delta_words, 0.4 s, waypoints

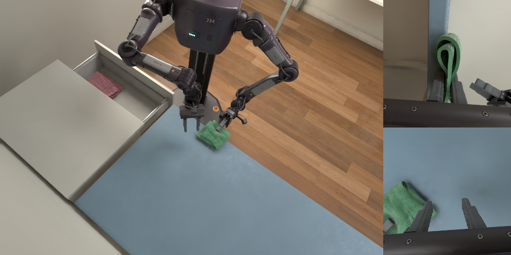R 96 1047 579, 7 88 -48, -99 0 -16, 50. L 248 1151 636, -60 1 -80, -1 -100 -1, 10. Base. Camera 1940, 8 87 49, 100 -9 0

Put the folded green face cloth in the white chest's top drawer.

R left 116 up 5 away 64 tipnear 10 cw 7 tipright 1 open 4 L left 9 up 50 near 11 tipaway 8 cw 3 tipright 7 close 4 B500500500
